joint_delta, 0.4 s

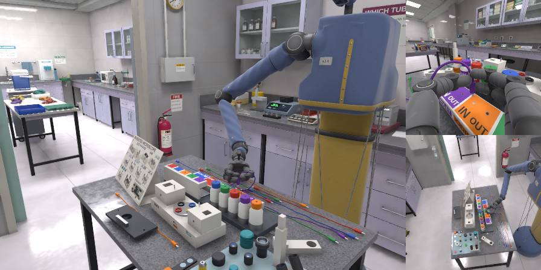R joints 17 57 -75 105 38 7 138, 672 -216 141, 82 57 -5, 57 -82 -4, 1, tips 0 -15 158, 15 4 160, -15 14 161. Torso joints 917. Base. Camera 1671 472 690, -71 -65 -27, -67 74 -1

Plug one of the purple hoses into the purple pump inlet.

R500424501486524436453499t500508496i500494497m500492496 B500500500
